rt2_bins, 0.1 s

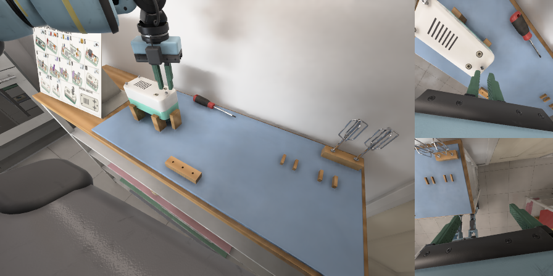R 417 -349 298, -1 0 -100, 0 -100 0, 110. L 529 330 179, 0 0 -100, 37 -93 0, 18. Base. Head 25 48. Camera 187 34 426, 61 28 -74, 42 -91 0

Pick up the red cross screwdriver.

0 128 128 128 128 128 128 0 119 112 134 128 128 119 214 128 128 128 128 128
